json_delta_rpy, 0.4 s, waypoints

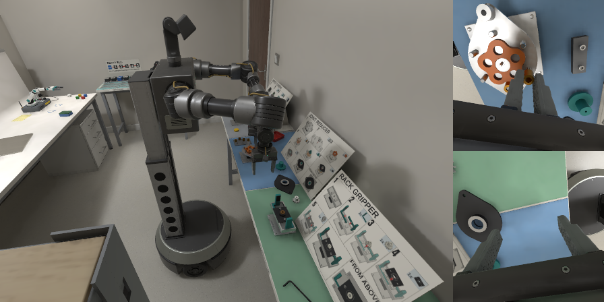R 421 -295 117, 0 0 -100, -100 -3 0, 81. L 459 -25 90, 0 0 -100, 93 -37 0, 15. Base. Camera 167 -1154 818, 8 83 -55, 99 -12 -4

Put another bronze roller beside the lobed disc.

{"left": {"position": {"x": 0.4, "y": 0.0, "z": -9.4}, "rotation": {"roll": 0.1, "pitch": 0.0, "yaw": 0.1}, "grip": 0.00}}
